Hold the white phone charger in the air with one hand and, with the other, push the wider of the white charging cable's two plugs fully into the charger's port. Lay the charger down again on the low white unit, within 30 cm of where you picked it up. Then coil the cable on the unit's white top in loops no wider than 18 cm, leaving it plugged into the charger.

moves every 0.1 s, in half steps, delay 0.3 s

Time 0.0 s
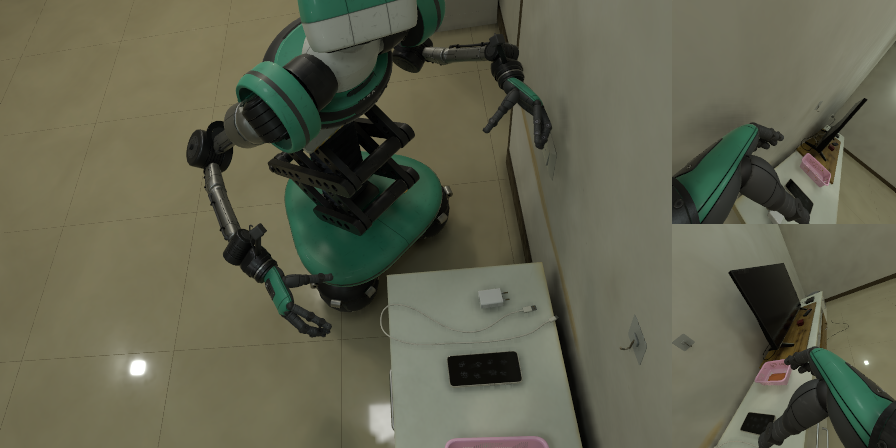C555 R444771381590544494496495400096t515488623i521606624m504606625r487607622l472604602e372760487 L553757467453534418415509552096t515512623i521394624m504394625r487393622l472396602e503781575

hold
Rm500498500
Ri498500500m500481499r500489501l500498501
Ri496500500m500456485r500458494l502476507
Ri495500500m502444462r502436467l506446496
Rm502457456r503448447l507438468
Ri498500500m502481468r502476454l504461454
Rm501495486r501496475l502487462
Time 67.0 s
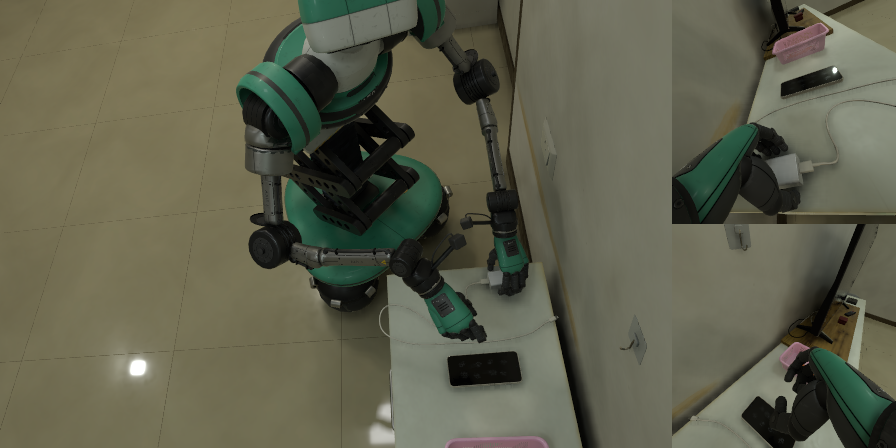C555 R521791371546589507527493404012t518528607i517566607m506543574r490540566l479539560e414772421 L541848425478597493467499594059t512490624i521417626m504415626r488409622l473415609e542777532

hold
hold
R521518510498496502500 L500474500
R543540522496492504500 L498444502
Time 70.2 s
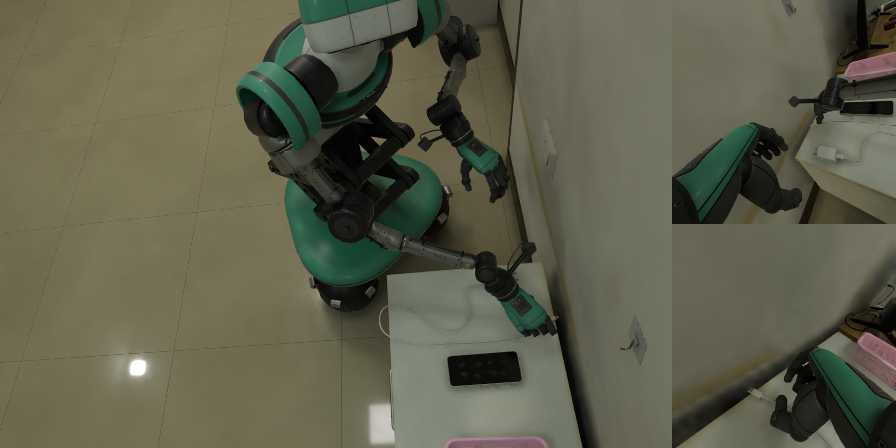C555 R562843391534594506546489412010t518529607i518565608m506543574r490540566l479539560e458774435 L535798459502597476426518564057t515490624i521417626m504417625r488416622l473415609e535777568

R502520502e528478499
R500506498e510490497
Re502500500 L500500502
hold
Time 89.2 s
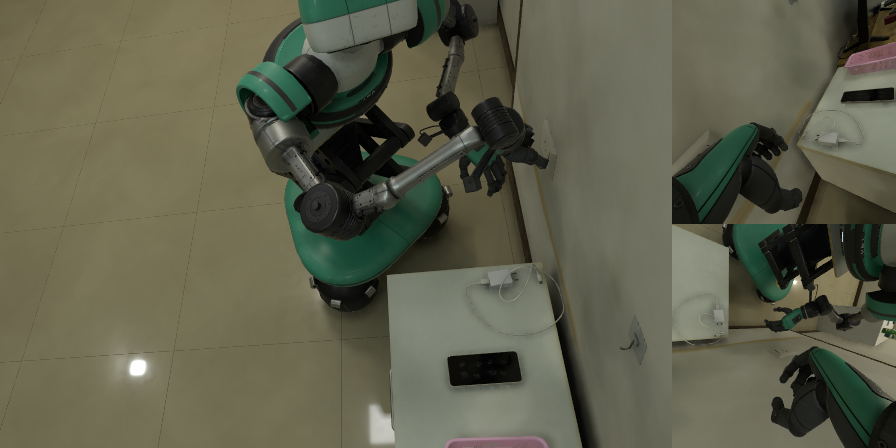C555 R554725421575566495459551576026t517521621i518577626m505548599r490541561l479540556e458717400 L536806469502597476426518565057t515490624i521417626m504417625r488416622l473415609e536770581

Rt499496499l500500501
Rt499500500i500501500m500501500r500500501l500500501
R496510498506502497500m500498500
R490528497514506495500t500499500m500500499 L500500502
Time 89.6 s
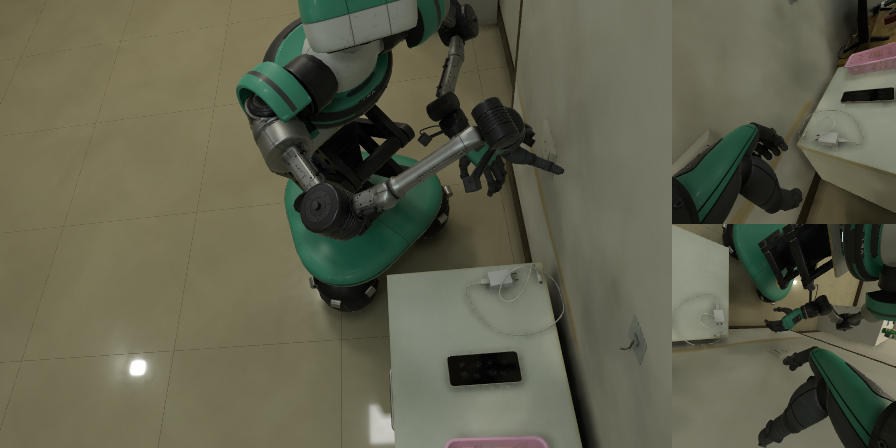C555 R554725421575566495459551576096t516491624i523604625m506603626r490540564l479539558e458717400 L536806469502597476426518565057t515490624i521417626m504417625r488416622l473415609e536770581

R485546494523510492500t500503501i500497501m500496500 L500504504
R483554492529512489500i500498501m500499500 L500504504
R481558492531514489500t500509502i500496501m500496500r500501499l500500499 L500504504
R481556494531514489500t500504501i500498500m500495500r500501500l501500500 L500504504
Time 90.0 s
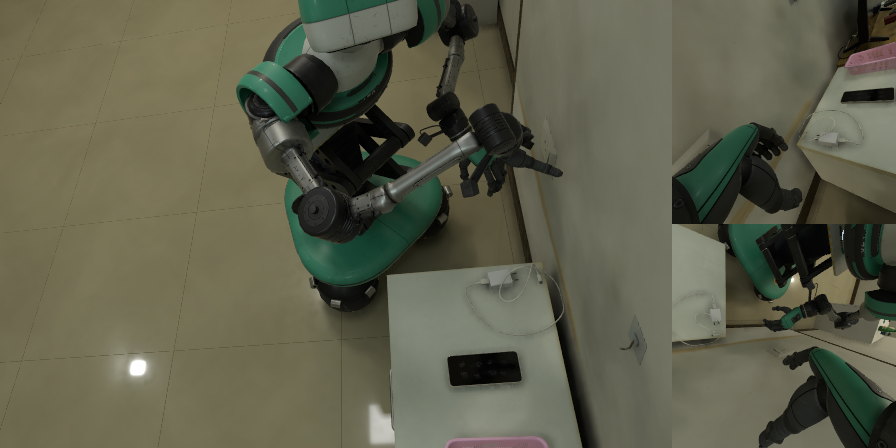C555 R553727421576565497462548579096t515489624i523604625m506605625r490540566l479539559e456720400 L536806470502597476426518565057t515490624i521417626m504417625r488416622l473415609e536770581

R483554496531516491500t500504500i500499499l501500500e441552498 L500504504
R485552496531518491500t500502499i501502498m500495500l500500501 L501504506
R485552496531518493500i501497498m500495500 L501504506
R488552497530518495500t500503499m500495500 L501506506
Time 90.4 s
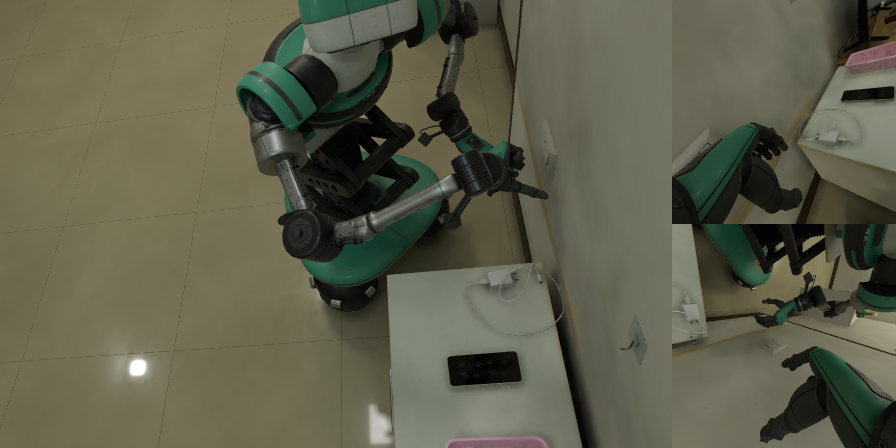C555 R550739420581559502473533591088t515496625i523597627m506601625r490540565l479539559e445733398 L536807470502597476426518565057t515490624i521417626m504417625r488416622l473415609e536769582

R490550497530520495500t500505500i500498498m500495500 L500506504
R490550499530522497500t500506500i500511498m500495500 L500506504
R490548499530522497500t500506500m500495500 L501504506
R492546499528522497500t500505500m500495500 L503506506
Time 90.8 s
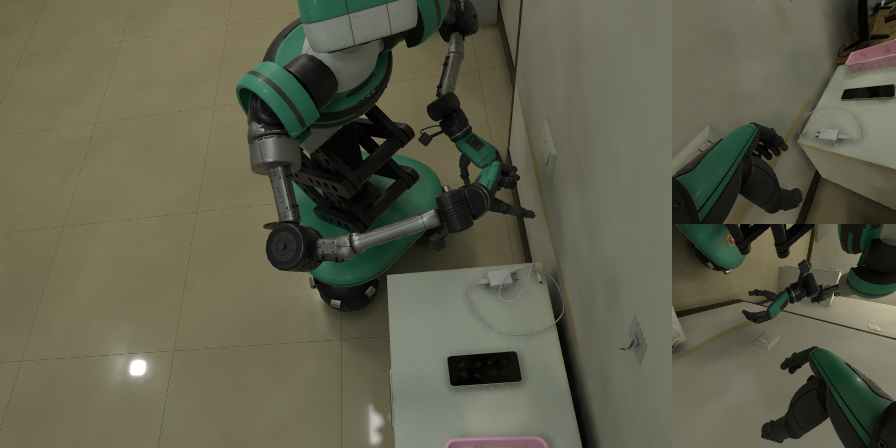C555 R547750419584554504487513598080t515498624i524592626m506595625r490541566l479539560e434743399 L536808471502597476426518565057t515490624i521417626m504417625r488416622l473415609e536768583

R494546499528522497500t500505500i500503500m500495500 L503506506
R494546501528522499500t500502500i500497501m500499500 L503506506
R494546503528524499500t500508500i500491502m500497500r500500499l500500499 L501506508
R496546502526524501500t500502500i500496500m500497500r500499500 L501508508
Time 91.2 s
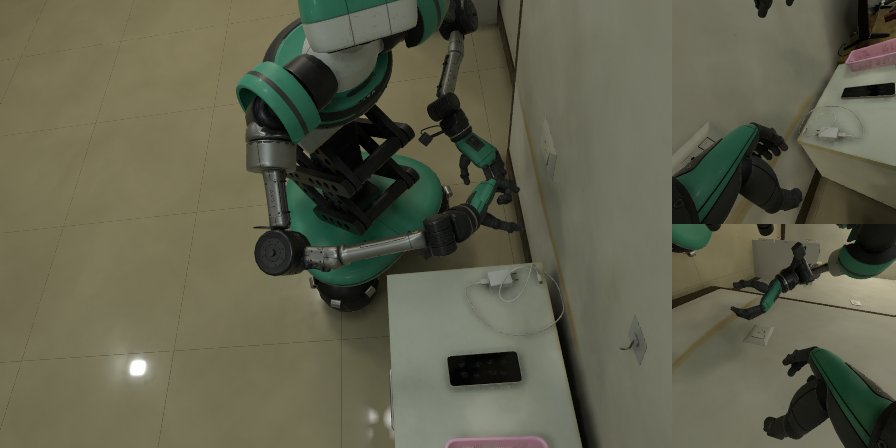C555 R546760418586551502503492600075t515505624i524603625m506589625r490541566l479539560e425751402 L536809472502597476426518565057t515490624i521417626m504417625r488416622l473415609e536767584

R498546502526524501500t500504500i500494500m500495500 L501508508
R498544502526524501500t500503500i500491499m500495500 L501508506
R500544502526526501500i500489500m500495500l500500501 L501508506
R500544504526526501500t500503500i500489500m500495500 L501508508
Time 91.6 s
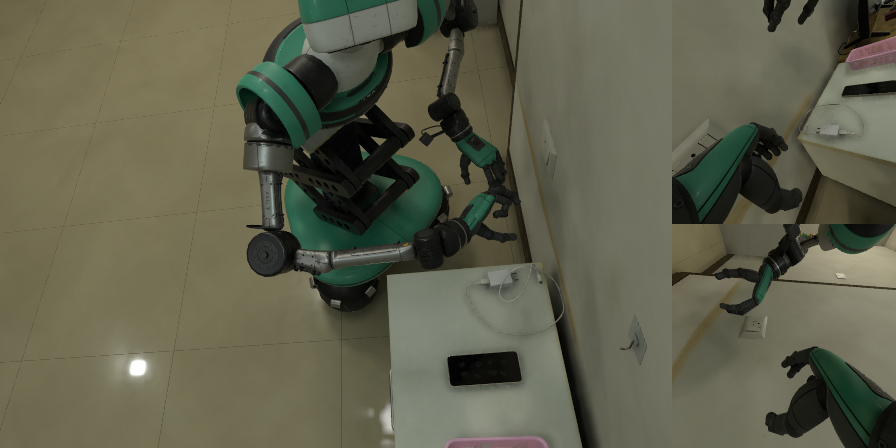C555 R545770418586551497520472594065t515511624i524597626m506585625r490540565l478539559e418757406 L537811474502597476426518565057t515490624i521417626m504417625r488416622l473415609e536766586

R503544506526526503500t500503500i500488500m500495500 L503508508
R503544506524526503500t500503500i500489500m500495500 L503508508
R505542506524526503500t500503500i500489500m500495500 L501508508
R505544506525526505500t500504500i500495500m500495500 L501508506
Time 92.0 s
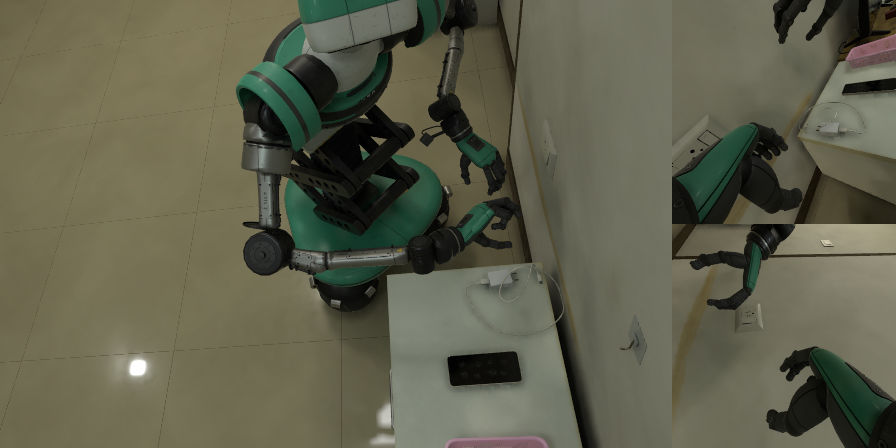C555 R545780418584553492536455582054t515514624i524586626m506579625r490540566l478539560e414762411 L537813475502597476426518565057t515490624i521417626m504417625r488416622l473415609e536765587

R507542505525526505500i500494500m500495500 L501506506e506494503
R507542505523526506500t500504500 L501506506e508492503
R509544507523526508500t500504500 L501506506
R511542507523526508500t500504500 L503506506
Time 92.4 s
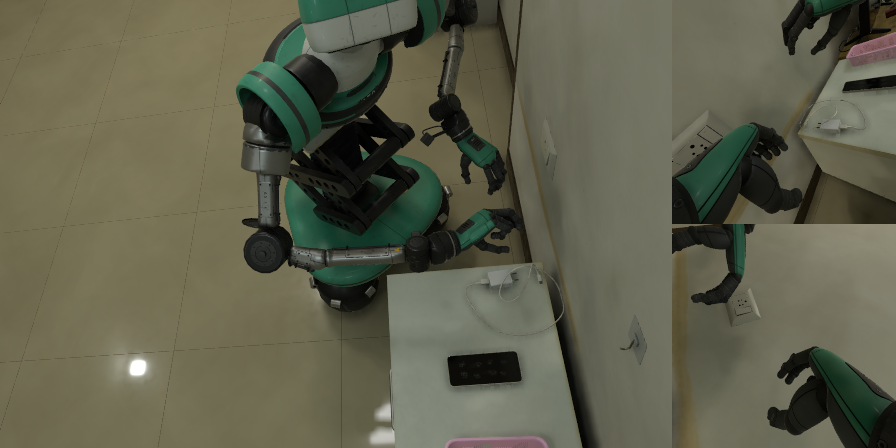C555 R545788419581557487549444567042t515517624i524574626m506573625r490540566l478539560e412767416 L537814477502597476426518565057t515490624i521417626m504417625r488416622l473415609e536764588

R511542507523526508500t500504499i500497499m500498499l501500499 L503506506
R511544507523528510500t500509498i499494498m500495498r500501498l501500497 L500506504
R511544507523528512500t500501500i500499500m500499500r500501500l501500500 L500506504
R511544507523526512500i500502501m500502501l500500501 L501506506
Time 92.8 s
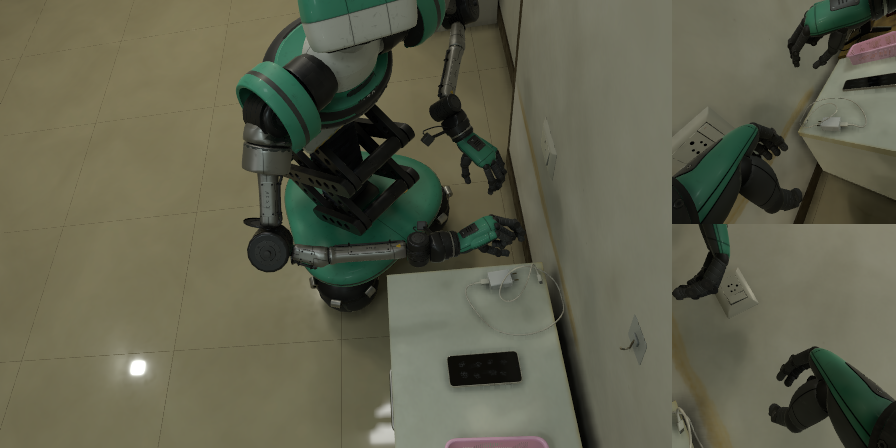C555 R547797420575563483563437545033t515521624i524570626m506569625r490540566l478539560e413768417 L537816478502597476426518565057t515490624i521417626m504417625r488416622l473415609e537762589

R513544507521526512500 L501504506
R515544506522526514500e538502498 L500504504
R515542508522526514500i500501500e540504500 L500504504
R515542508520526514500e541506506 L500504504
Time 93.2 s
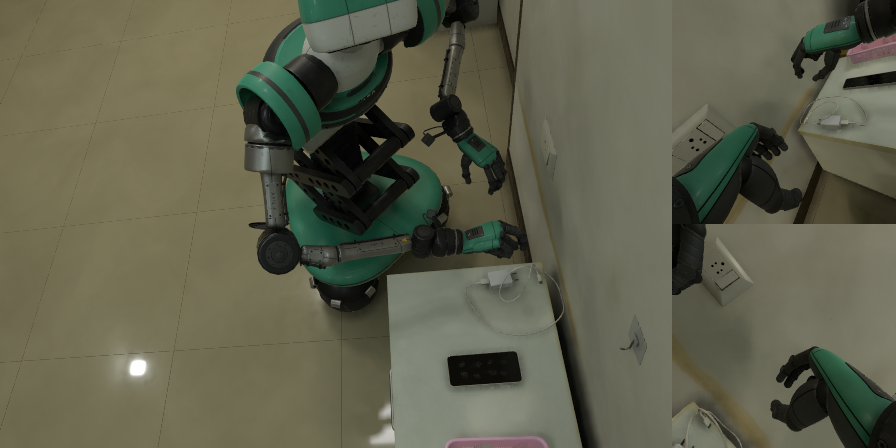C555 R549808421566572481575436518027t515526624i524568625m506567625r490541565l479539559e419765413 L538817479502597476426518565057t515490624i521417626m504417625r488416622l473415609e537762590

R515542508520526516500 L500504504
R517542508520526518500
R519548506518524518500 L500502504
R523554506516522516500 L500502504
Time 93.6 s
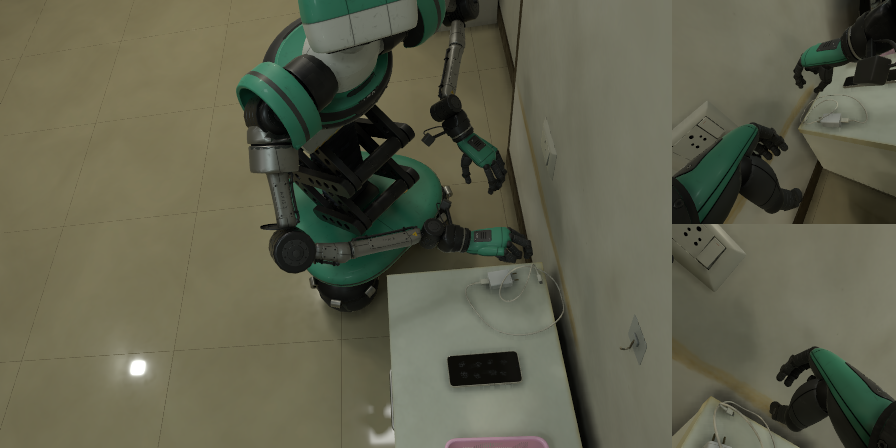C555 R552818423555581481582443494030t515524624i524569626m506569625r490541566l479539560e427766414 L538818480502597476426518565057t515490624i521417626m504417625r488416622l473415609e537761590

R524558501511516513500 L500502502
R524556495 L500502502
R517540494 L500502502
R508518497
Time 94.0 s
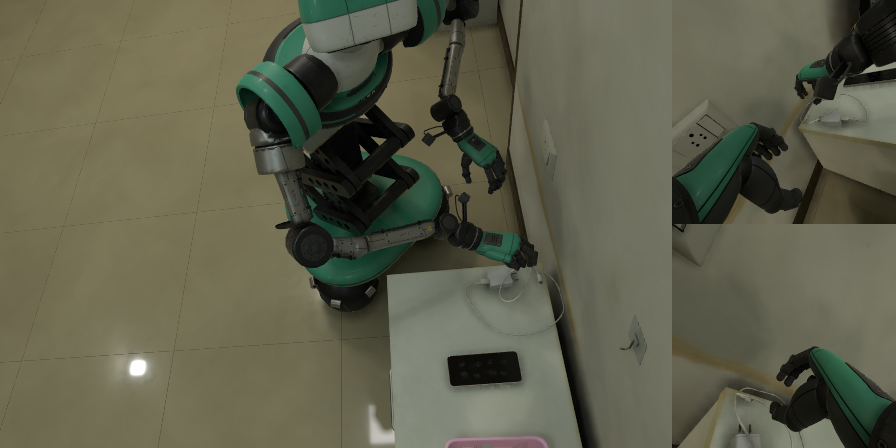C555 R556828424542589484585455472030t515524624i524570626m506569625r490541566l479539560e436769418 L538819480502597476426518565057t515490624i521417626m504417625r488416622l473415609e537760591

hold
hold
R500500500i500499500m500499500
R504510500492504503500e513502507
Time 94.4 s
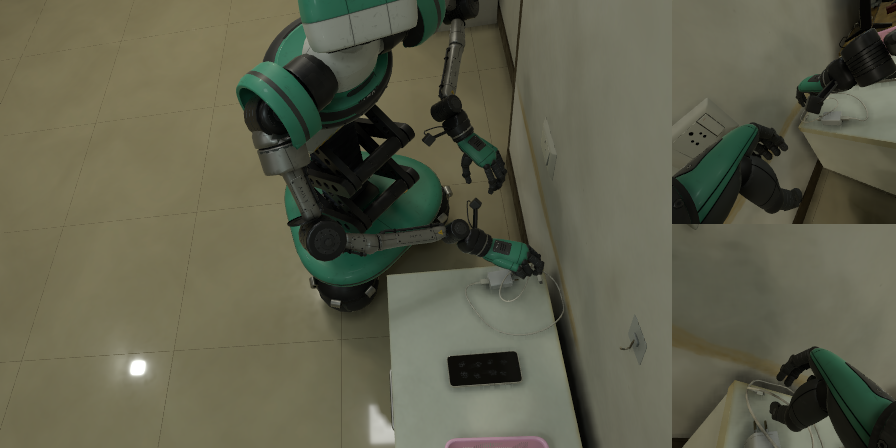C555 R559837423539591485585458468030t515524624i524570626m506569625r490541566l479539560e442772423 L538819481502597476426518565057t515490624i521417626m504417625r488416622l473415609e537760591

R508518501485508506500t500505499i500497499m500497499l500500499e526506517
R510522501481510506500t500502500i500497500m500498500l500500499
R510520501483508506500t500504500i500495500m500495500l501500500
R506514501l500500501
R502504500496502502500t500503500i500497500
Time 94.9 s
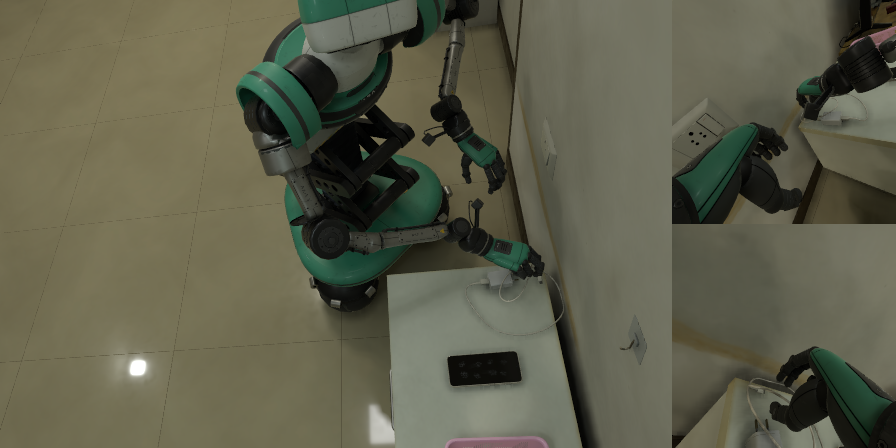C555 R559839423537591481585458468029t515524624i524569625m506568625r490541566l479539560e444773424 L538819481502597476426518565057t515490624i521417626m504417625r488416622l473415609e537760591

Rt500501500
Rt500508498i499495499m500496499r500500499l500500498
Rt499501500i500497500m500498500r500499500l500500499
Rt499503500i500496500m500496500
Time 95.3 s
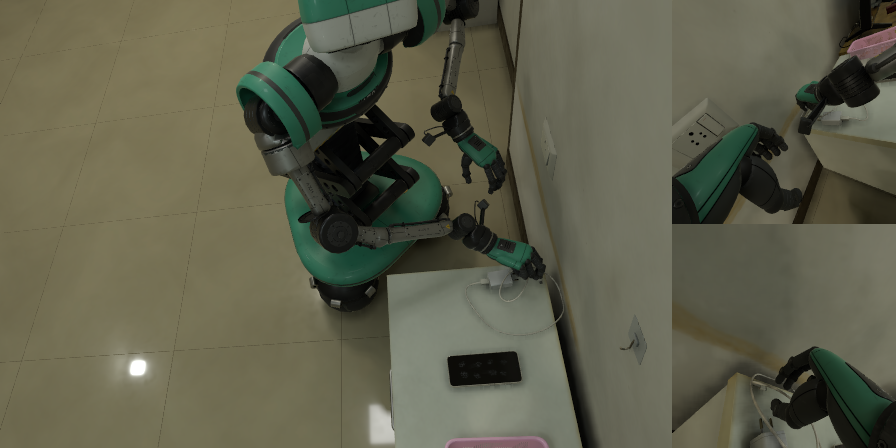C555 R561842423533590471585458468020t515529624i524564625m506563625r490541566l479539560e448774428 L538819481502597476426518565057t515490624i521417626m504417625r488416622l473415609e537760591

Ri501497500m500496500
Rt500502501i500496500m500496500
Rt500503500i500496500m500496500
Rt500504500i500496500m500496500
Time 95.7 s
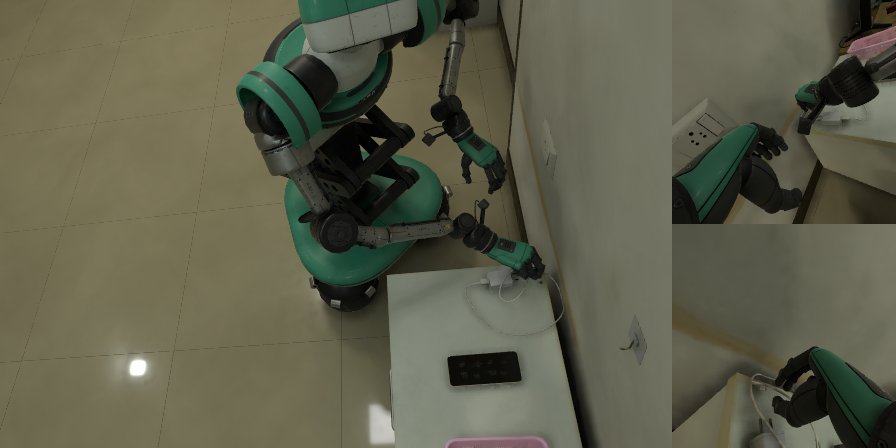C555 R561842423533590470585458468014t515532624i523560625m506561625r491540566l478539559e448774428 L538819481502597476426518565057t515490624i521417626m504417625r488416622l473415609e537760591

Rt500505500i500495500m500496500
Ri500495500m500496500
Rt500504500i500495500m500496500
Rt500505500i500494499m500495500
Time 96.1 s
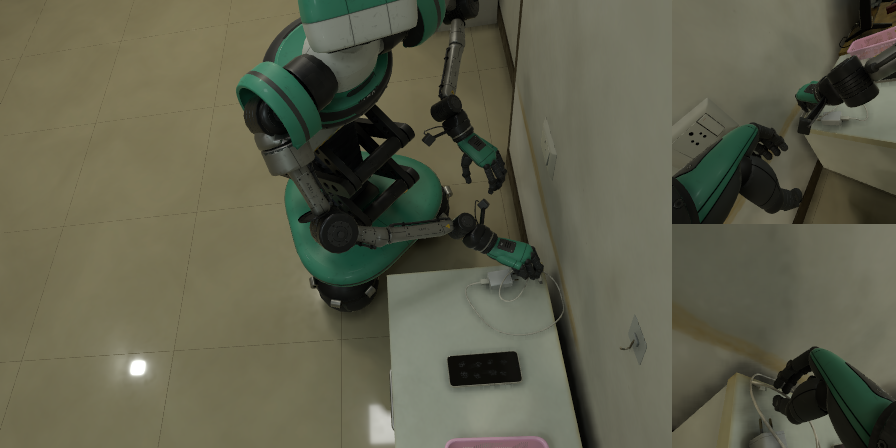C555 R561842423533590471585458468007t515534624i524556625m506556625r490540566l478539559e448774428 L538819481502597476426518565057t515490624i521417626m504417625r488416622l473415609e537760591

Rt500506500m500495500
Rm500494500
Rt501509497i498495498m500495497
Rt501514495i497493497m499493495r500501498l501501498
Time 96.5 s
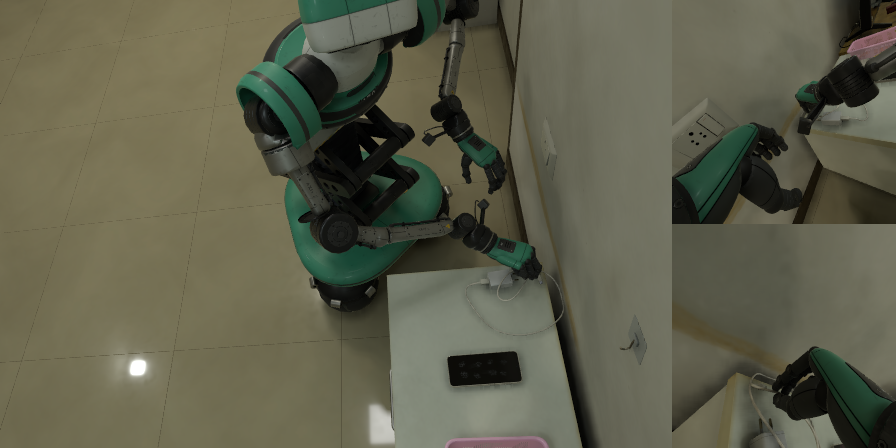C555 R561842423533590471585458468000t515537625i524551626m506552626r490540566l478539559e448774428 L538819481502597476426518565057t515490624i521417626m504417625r488416622l473415609e537760591

Rt501518494i497492497m499491495r500500497
Rl501501497
Rr500500497
Rr500500497l500500498
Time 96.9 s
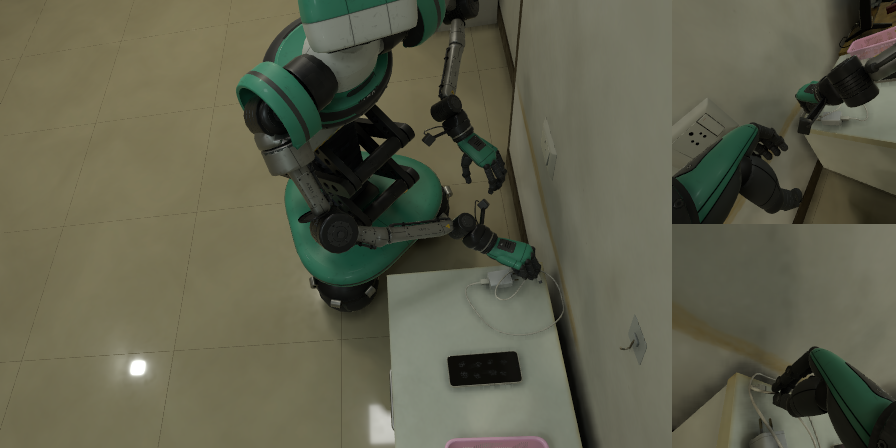C555 R561842423533590471585458468000t515537625i524549625m507551627r490540565l479539559e448774428 L538819481502597476426518565057t515490624i521417626m504417625r488416622l473415609e537760591

Rl500500498
Rr499500497l500500498
R496490498502500502500l500501498
R489468495509496509500r500501497l500501498
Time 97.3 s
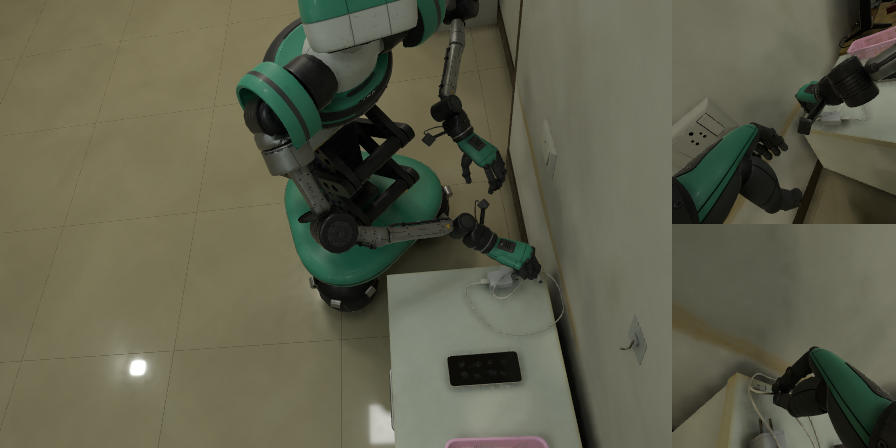C555 R561842423533590471585458468000t515537626i524548625m507551627r491540562l479540556e448774428 L538819481502597476426518565057t515490624i521417626m504417625r488416622l473415609e537760591

R481444490516492518500l500501498
R474428487519490524500r500501498l500501498e484444425
R468422487521488526500r500501499e486432423
R464416486521486528500
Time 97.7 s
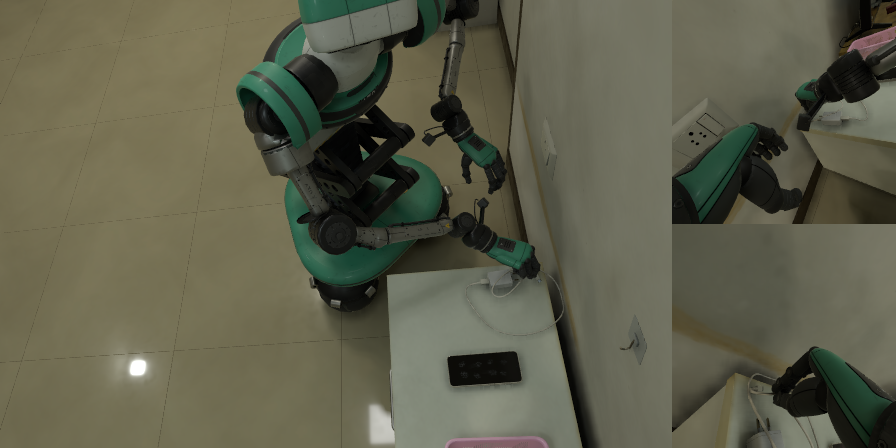C555 R560839423531591473586461468000t515537626i524548625m507551627r490540559l478541553e446773425 L538819481502597476426518565057t515490624i521417626m504417625r488416622l473415609e537760591

R460412484519486526500r499501499
R456412483514484523500r499501499
R452416481512482519500
R450418479508480515500r500501499
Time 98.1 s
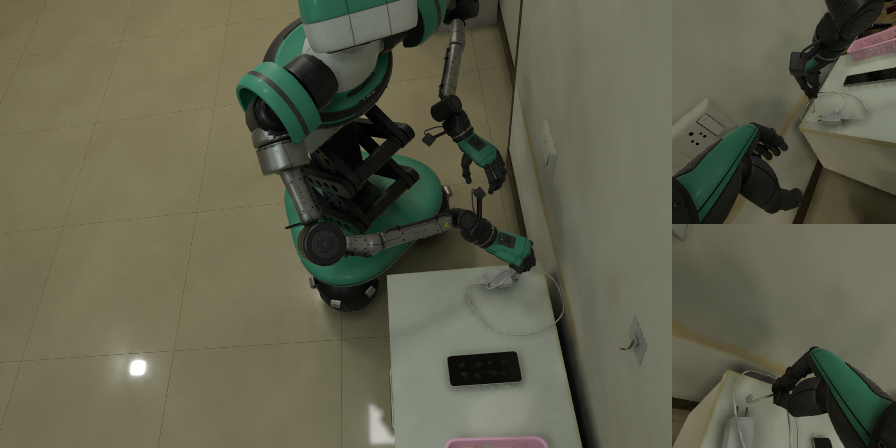C555 R553824421516598488594481471000t515538625i524548625m507551627r490541557l478542551e443760411 L538819481502597476426518565057t515490624i521417626m504417625r488416622l473415609e537760591

R447418477505478510500e454436463
R444420480503474506500
R440422480500472504500
R438422482498470500500
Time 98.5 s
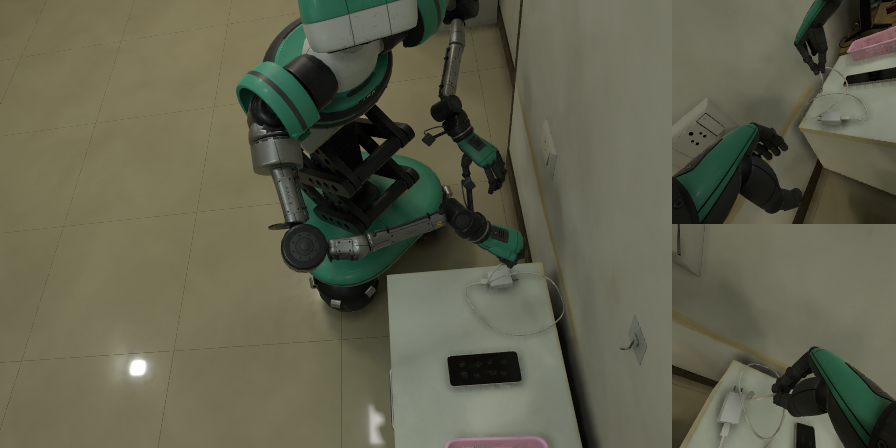C555 R545809418505600497598495480000t515538625i524548625m507551627r490542556l478542551e436747401 L538819481502597476426518565057t515490624i521417626m504417625r488416622l473415609e537760591

R438424486498468498500
R439428492498466496500
R441430496497464494500
R446436502497464494500
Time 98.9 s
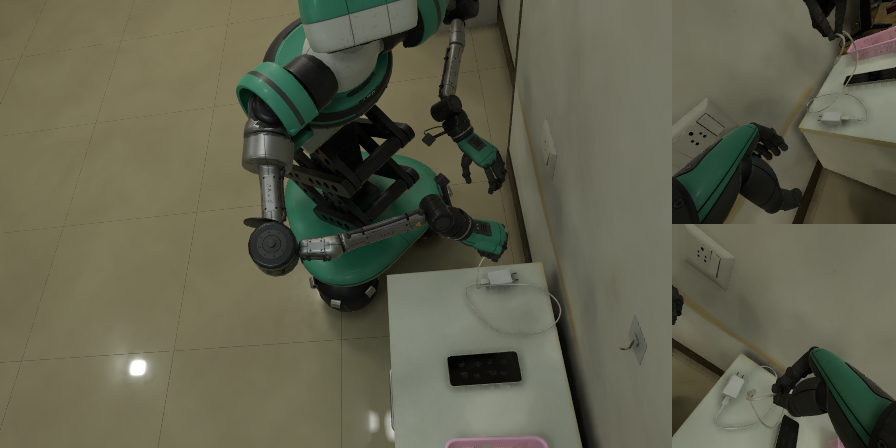C555 R531791414502600498600498501000t515538625i524548625m507551627r490543556l478542551e423736396 L538819481502597476426518565057t515490624i521417626m504417625r488416622l473415609e537760591

R452442507498466496500
R459454512498470496500
R471466511500478496500
R486482505500488498500
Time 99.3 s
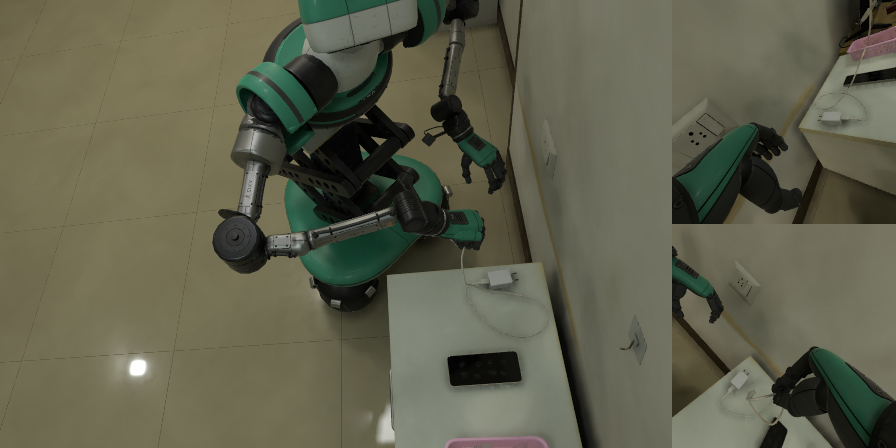C555 R521778413507600496597494522000t515538625i524548625m507551627r490543556l478542551e410728396 L538819481502597476426518565057t515490624i521417626m504417625r488416622l473415609e537760591

hold
hold
hold
hold
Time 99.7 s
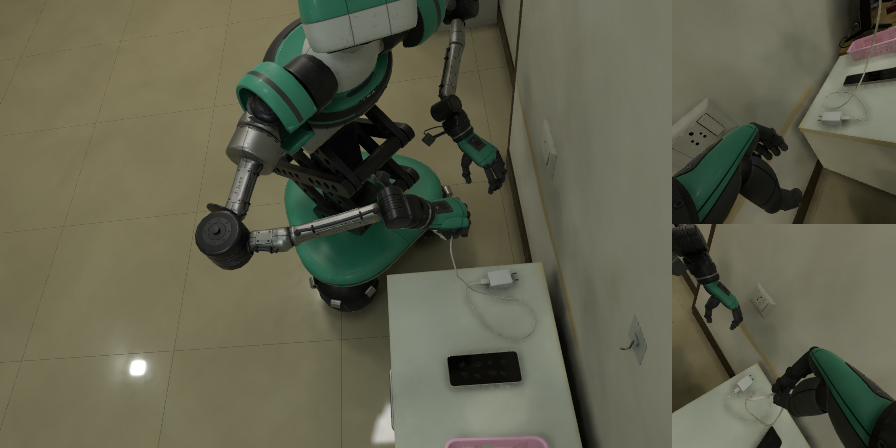C555 R513769415510599496591492541000t515538625i524548625m507551627r490543556l478542551e404725397 L538819481502597476426518565057t515490624i521417626m504417625r488416622l473415609e537760591

hold
R491492513502490500500
R482484524504480498500
R477478533506472495500
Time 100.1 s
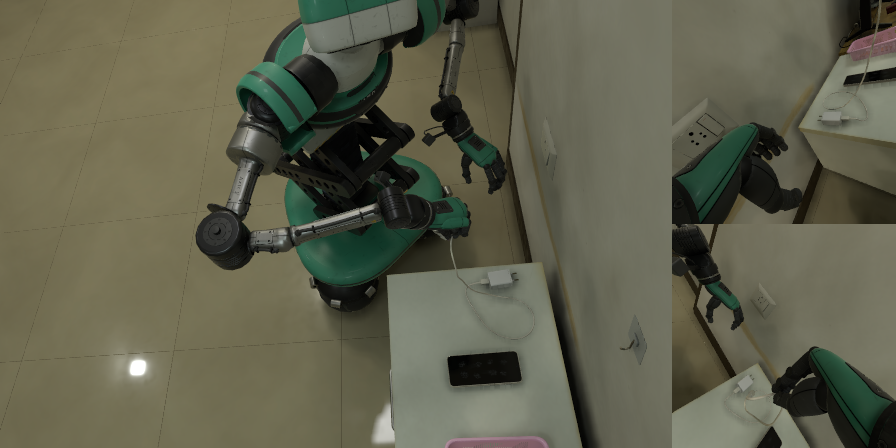C555 R513769415510599496591492541000t515538625i524548625m507551627r490543556l478542551e404726397 L538819481502597476426518565057t515490624i521417626m504417625r488416622l473415609e537760591

R474478537508468495500
R474478539508466497500e492492501
R474478537506466497500
R476478535506466497500
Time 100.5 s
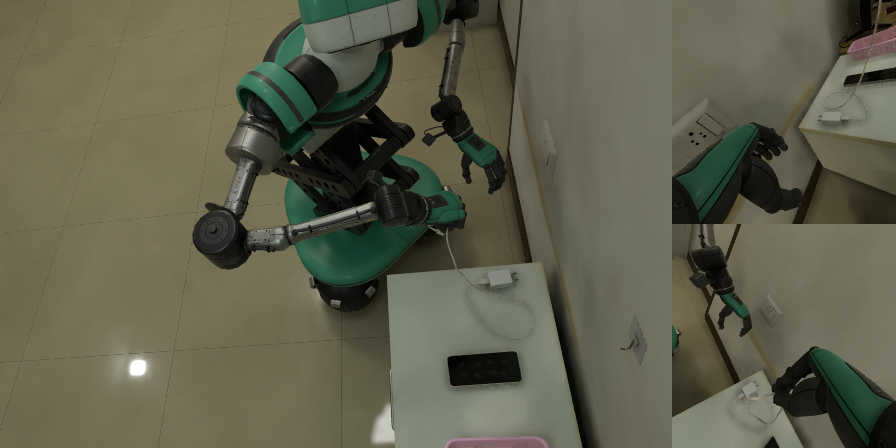C555 R511767419512599500585490551000t515538625i524548625m507551627r490543556l478542551e402725397 L538819481502597476426518565057t515490624i521417626m504417625r488416622l473415609e537760591

R475478531508466499500
R477480529506466499500
R478482524506466499500
R478484522504466502500
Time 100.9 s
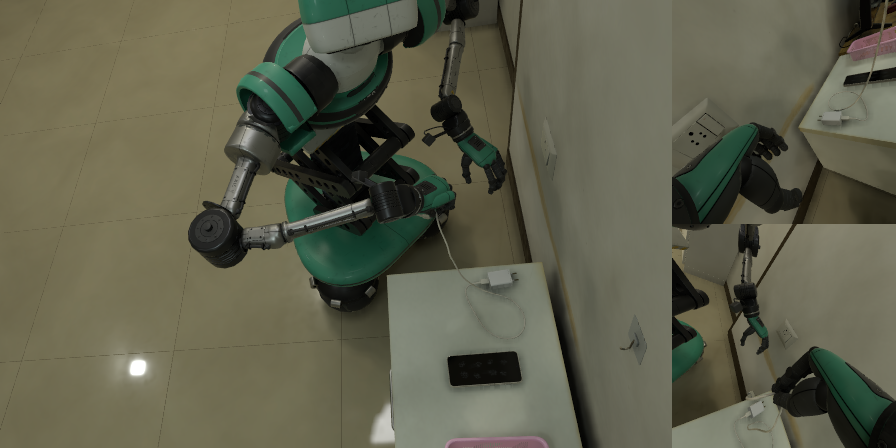C555 R506763427514599506572486568000t515538625i524548625m507551627r490543556l478542551e401724398 L538819481502597476426518565057t515490624i521417626m504417625r488416622l473415609e537760591

R480486516504466504500
R483488508502466504500
R486492497500466504500
R488498483496466504500
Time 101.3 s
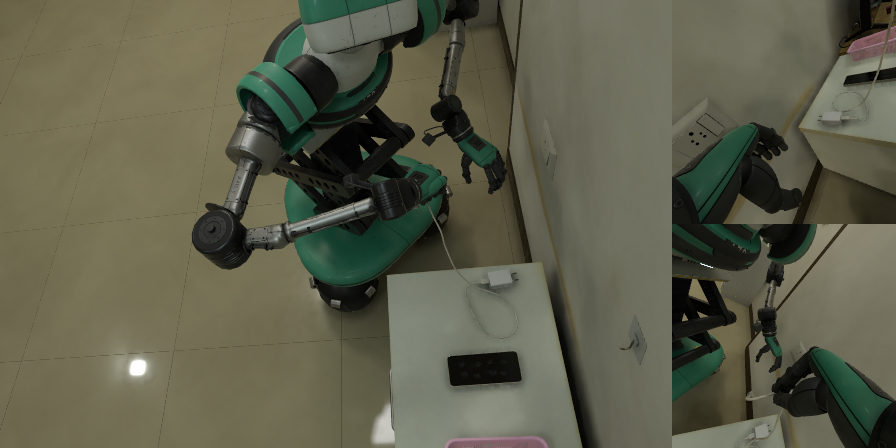C555 R501759433512598513553482583000t515538625i524548625m507551627r490543556l478542551e403725397 L538819481502597476426518565057t515490624i521417626m504417625r488416622l473415609e537760591

R491504469492466505500e535498492
R499514448488470505500e537496492
R505524429484474504500e538498494
R510532419482480504500e536502494
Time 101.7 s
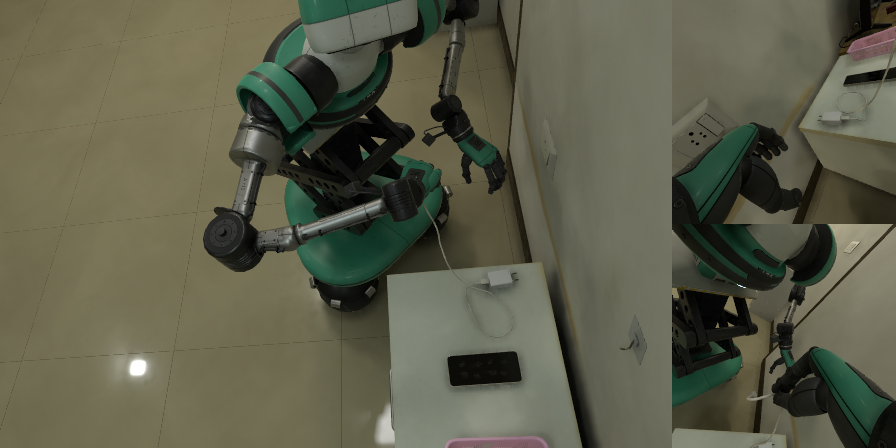C555 R497757433505599516529483594000t515538625i524548625m507550627r490543556l478542551e409726395 L538819481502597476426518565057t515490624i521417626m504417625r488416622l473415609e537760591

R513534416482484502500e534502496
R517538418482488502500e532502497
R520538419480492500500
R524542421480494498500
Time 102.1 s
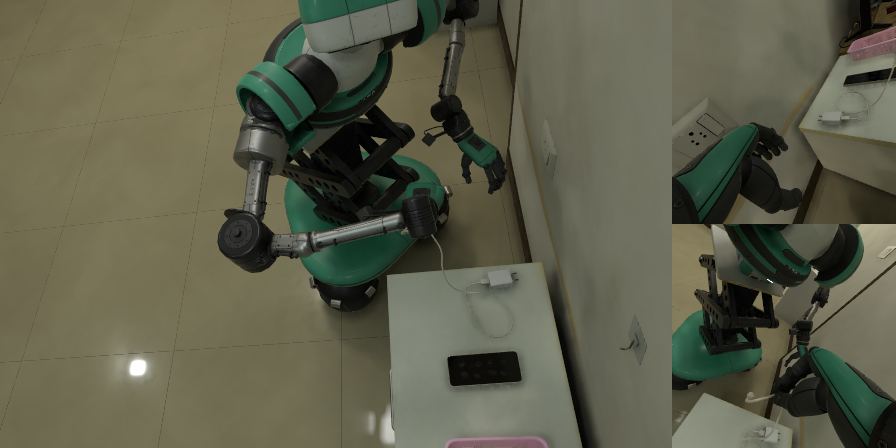C555 R497761419500600507511493599000t515538625i524548625m507550627r490543556l478542551e417726394 L538819481502597476426518565057t515490624i521417626m504417625r488416622l473415609e537760591

R526546423481494496500
R531550428483496496500
R535554434485496494500
R540560441485498490500
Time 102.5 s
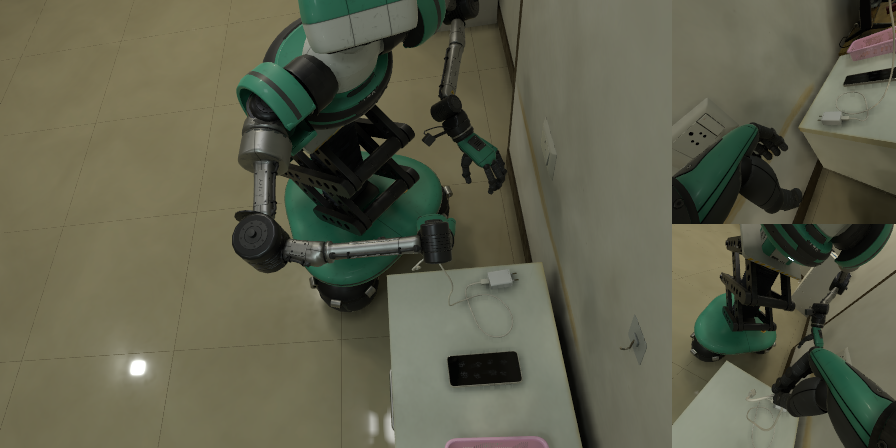C555 R501770402500600494504506600000t515538625i524548625m507550627r490543556l478542551e423727394 L538819481502597476426518565057t515490624i521417626m504417625r488416622l473415609e537761591

R543564449487498489500
R542560461489498489500e535512508
R539552474491498489500
R525530487
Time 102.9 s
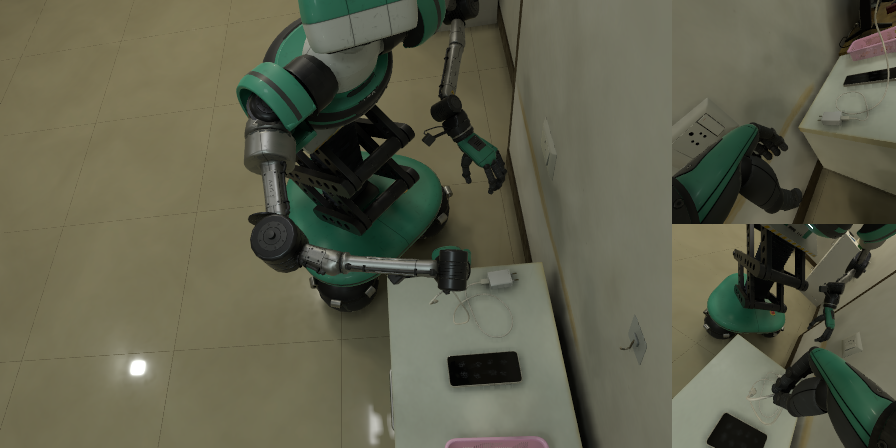C555 R508781387504599485501515599000t515538626i524548625m507550627r490543556l478542551e431730394 L538819481502597476426518565057t515490624i521417626m504417625r488416622l473415609e537761591

R510512497
R502500500
R500498500500500498500
hold
